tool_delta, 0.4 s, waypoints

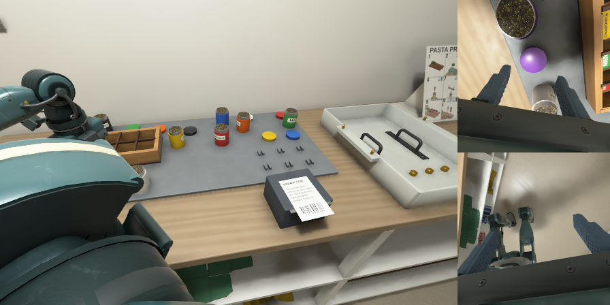R 453 51 -24, 0 100 0, 71 0 -70, 110. L -331 357 375, 1 100 0, 32 -1 95, 66. Base. Head 45 39. Camera 452, 0 63 78, 100 0 0

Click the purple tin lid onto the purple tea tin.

R500500500 L502499569500500500500 B500500500
